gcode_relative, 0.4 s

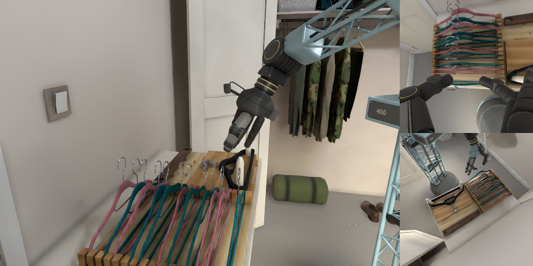R 679 -59 265, 49 -6 -87, -51 -83 -23, 55, tips 0 -40 163, 30 124 157, 0 38 166, -30 125 157. Base. Camera 948 653 541, -23 -93 -30, -97 25 -1

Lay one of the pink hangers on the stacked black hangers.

G91 G1 X4.9 Y55.2 Z-7.2 A-0.6 B-5.0 C0.9 S54.9
